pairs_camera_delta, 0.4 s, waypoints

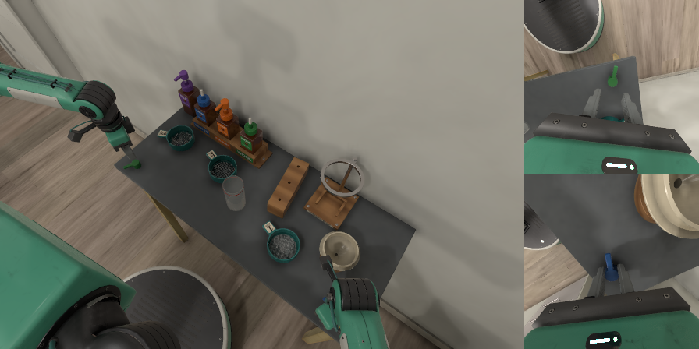R 175 339 751, 1 51 86, 86 -45 26, 24. L -401 -74 913, 1 51 86, -50 -74 45, 40. Base. Camera 1617, 0 -51 -86

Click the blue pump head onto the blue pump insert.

R: position x=+0 y=+0 z=+0 grip=-12 | L: position x=-4 y=+22 z=+32 rotation rx=+0.0 ry=+0.7 rz=+1.3 grip=+1 | base forward=+0 left=+0 turn_left=+0.0
